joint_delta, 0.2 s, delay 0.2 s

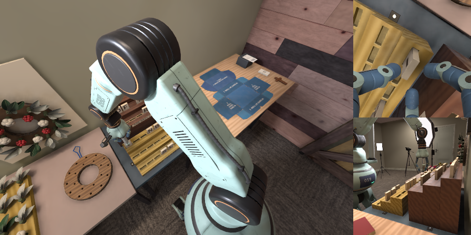R joints -19 32 105 -4 37 23, 450 165 159, 0 0 -100, 100 0 0, 33, tips 0 -24 146, 21 13 146, -21 12 146. Torso joints 287. Base. Camera 29 164 790, 46 -37 -80, -63 -78 0

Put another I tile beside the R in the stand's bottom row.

R502516499502485498501t500501500i500500500m500500500 B500500500
